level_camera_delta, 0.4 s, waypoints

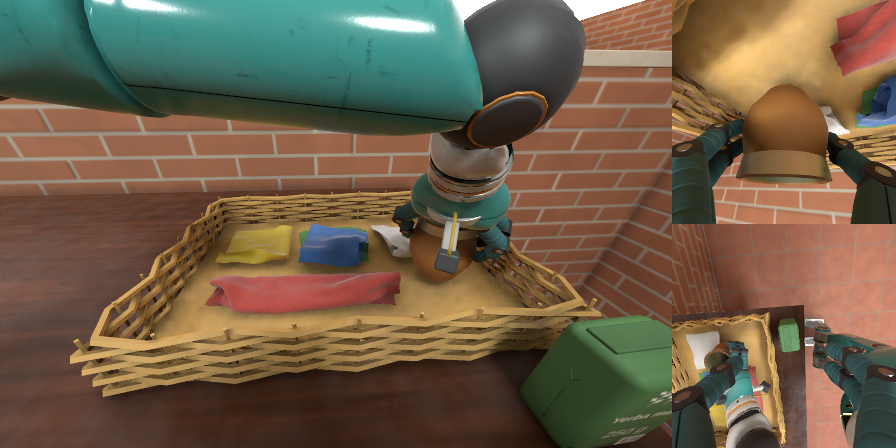R 249 -12 112, 0 100 1, 4 1 -100, 89, tips 0 -54 146, 12 52 147, -12 52 147. L 157 177 278, 29 80 53, -88 0 47, 80, tips 0 50 146, 12 -48 147, -12 -47 146. Base. Head 0 29. Camera 262, 0 48 88, 100 0 0

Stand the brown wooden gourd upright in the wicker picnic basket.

R500500500500499500501t500500500i500500500m500500500 L499507499500500500485t500483499i500513499m500513499 B500500500
